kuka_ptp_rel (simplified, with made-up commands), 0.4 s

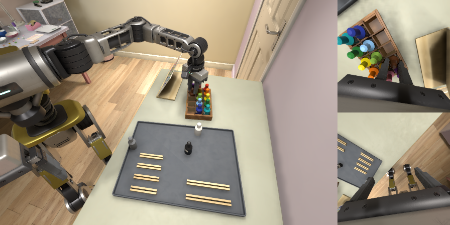R joints 115 11 -89 86 114 -97 77, 403 16 267, 0 0 -100, 0 -100 0, 110. L joints 98 110 -100 93 -93 88 -105, 233 612 69, -1 0 -100, -100 -5 1, 26. Torso joints 376. Base. Camera 623 184 560, -54 38 -75, 62 79 -4

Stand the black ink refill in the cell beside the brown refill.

L: PTP_REL {A1 -0.05, A2 0.01, A3 2.95, A4 0.46, A5 0.16, A6 2.87, A7 0.31}
